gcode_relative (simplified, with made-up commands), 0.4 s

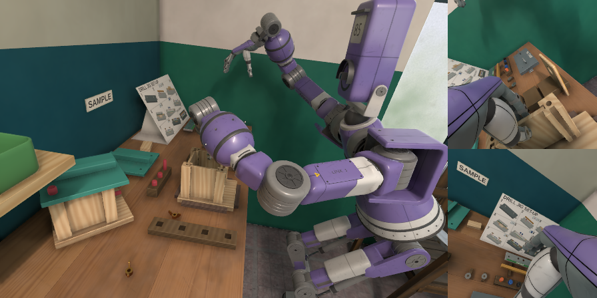R 527 -303 365, 0 0 -100, 97 -26 0, 96, tips 15 -12 123, 21 106 124, 4 106 125, -13 107 122. L 568 36 127, 0 -6 -100, -4 100 -6, 9, tips 14 -34 124, 23 -58 125, 7 -59 125, -10 -43 56. Base. Camera 472 753 516, 6 -89 -45, -99 -12 11

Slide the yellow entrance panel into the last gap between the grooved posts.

T2 G91 G1 X-8.4 Y-11.6 Z38.4 A0.1 B0.2 C7.3 S21.9
T2 M100 (thumb) 0.5 3.1 0.0
T2 M100 (index) -0.3 -4.0 0.0
T2 M100 (middle) -1.0 -3.8 -0.1
T2 M100 (ring) 0.1 3.2 8.8
